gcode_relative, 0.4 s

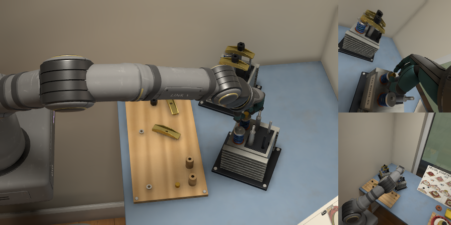R 630 31 126, 0 0 -100, 87 50 0, 7, tips 15 25 90, 15 53 91, 6 36 61. Base. Camera 355 -720 1071, 8 64 -77, 99 -12 0

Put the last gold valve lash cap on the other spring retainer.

G91 G1 X-4.4 Y-2.0 Z20.0 A0.0 B0.0 C-2.0 S10.8
M100 (thumb) -0.1 -3.2 0.0
M100 (index) 0.4 3.1 0.1
